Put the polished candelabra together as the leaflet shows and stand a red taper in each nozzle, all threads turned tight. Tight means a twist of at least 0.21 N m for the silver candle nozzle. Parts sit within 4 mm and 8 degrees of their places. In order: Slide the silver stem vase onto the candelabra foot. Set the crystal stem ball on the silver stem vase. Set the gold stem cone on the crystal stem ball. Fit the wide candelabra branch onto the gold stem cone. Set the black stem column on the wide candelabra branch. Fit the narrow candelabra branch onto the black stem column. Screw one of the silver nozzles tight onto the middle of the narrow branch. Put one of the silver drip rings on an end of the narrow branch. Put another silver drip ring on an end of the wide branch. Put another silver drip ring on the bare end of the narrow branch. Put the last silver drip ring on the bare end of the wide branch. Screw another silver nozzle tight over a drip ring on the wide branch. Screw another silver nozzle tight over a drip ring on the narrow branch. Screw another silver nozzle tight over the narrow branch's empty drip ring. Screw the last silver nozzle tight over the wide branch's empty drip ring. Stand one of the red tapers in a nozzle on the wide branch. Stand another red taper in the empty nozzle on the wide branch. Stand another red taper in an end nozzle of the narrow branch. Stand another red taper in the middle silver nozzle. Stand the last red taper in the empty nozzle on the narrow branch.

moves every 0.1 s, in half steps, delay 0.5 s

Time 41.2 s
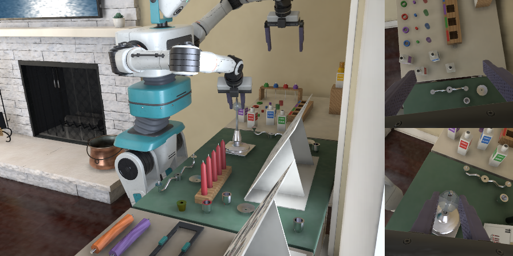C519 R541616626512577563598500482037e494546521 L599565676516592536591500460128e546508714

R500540500
R500522500
hold
hold
R499502498500500500516
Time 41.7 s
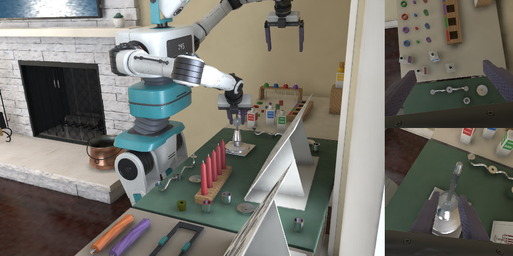C519 R541632625512577563598500482037e496554522 L599565676516592536591500460128e546508714

hold
hold
hold
hold
hold
hold
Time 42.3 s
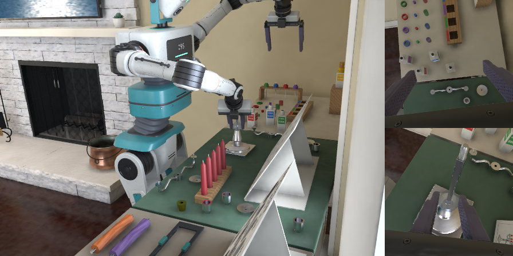C519 R541636626512576563598500482037e496557523 L599565676516592536591500460128e546508714

hold
R498480486
R494462468
R483452450496500502500
R469452439492500502500
R453460429488500503500
R441472422486498504500e437456455
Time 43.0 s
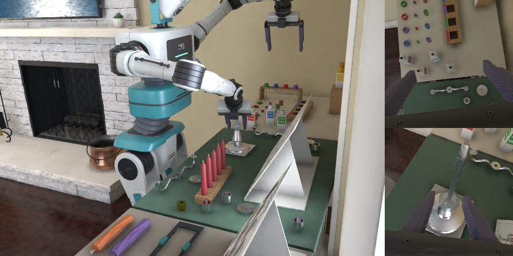C519 R541636625512577563598500482053e496557523 L599565676516592536591500460128e546508714

R435480418486498502500
R434484416484500503500
R433486414485500505500
R435488414485498505500
R437492413485498505500e409488472
